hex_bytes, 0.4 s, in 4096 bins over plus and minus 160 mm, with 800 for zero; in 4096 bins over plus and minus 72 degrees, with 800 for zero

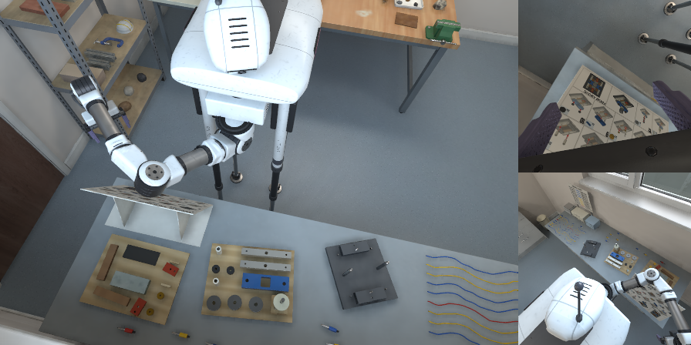R -519 960 700, 0 100 -1, 81 0 59, 110. Base. Camera 1284, 3 87 49, 100 -3 0

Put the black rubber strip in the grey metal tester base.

60F6968058007FE75C0008047FE800
